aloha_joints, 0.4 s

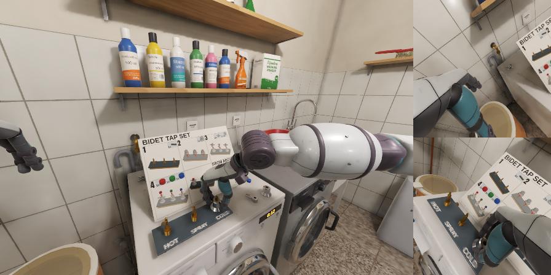R joints 146 75 -107 133 76 -57 34, 603 -237 62, -1 -1 -100, 87 49 -1, 33, tips 21 31 153, 30 84 155, 6 84 154. L joints 133 60 -65 125 -102 97 -119, 642 223 262, 0 0 -100, -100 0 0, 119, tips 22 14 152, 30 -130 154, 6 -130 154. Torso joints 290. Base. Head -25 18. Camera 259 -40 433, 86 -40 -31, -42 -91 0
[2.322, 1.046, -1.126, 2.175, -1.785, 1.701, -2.082, 1.00, 0.022, 0.014, 0.152, 0.030, -0.130, 0.154, 0.006, -0.130, 0.154, 2.554, 1.303, -1.866, 2.330, 1.328, -1.004, 0.597, 0.28, 0.021, 0.031, 0.153, 0.030, 0.084, 0.155, 0.006, 0.084, 0.154, 0.290, 0.000, 0.000, 0.000, -0.437, 0.320]

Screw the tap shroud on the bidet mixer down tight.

[2.321, 1.046, -1.127, 2.174, -1.786, 1.701, -2.083, 1.00, 0.022, 0.014, 0.152, 0.030, -0.130, 0.154, 0.006, -0.130, 0.154, 2.524, 1.295, -1.856, 2.173, 1.836, -0.924, -0.276, 0.28, 0.022, 0.031, 0.153, 0.030, 0.084, 0.155, 0.006, 0.084, 0.154, 0.290, 0.000, 0.000, 0.000, -0.437, 0.320]
